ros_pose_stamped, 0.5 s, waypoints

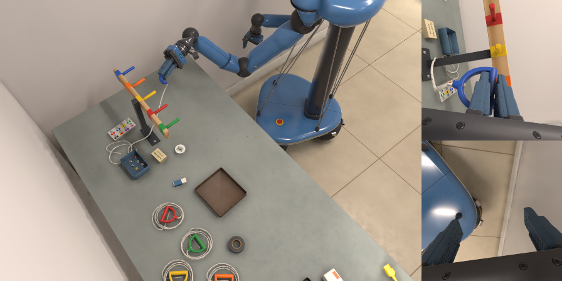R 320 -145 577, 8 2 -100, 91 -41 7, 94. L 623 526 1049, 32 94 -12, 39 -2 92, 12. Base. Camera 170 1475 2191, 14 -50 -86, -98 -20 -4
right_pose: {position: {x: 0.3197, y: -0.1453, z: 0.5773}, orientation: {x: 0.839, y: 0.542, z: 0.042, w: 0.012}}
right_gripper: {position: 0.0940}
left_pose: {position: {x: 0.6227, y: 0.5259, z: 1.0487}, orientation: {x: -0.263, y: -0.699, z: -0.665, w: 0.019}}
left_gripper: {position: 0.0124}
base: {forward: 0.0000, left: 0.0000, turn_left: 0.000}

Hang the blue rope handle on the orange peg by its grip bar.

left_pose: {position: {x: 0.6430, y: 0.4984, z: 1.0555}, orientation: {x: -0.246, y: -0.810, z: -0.528, w: 0.070}}
left_gripper: {position: 0.0001}
base: {forward: 0.0001, left: 0.0002, turn_left: 0.000}
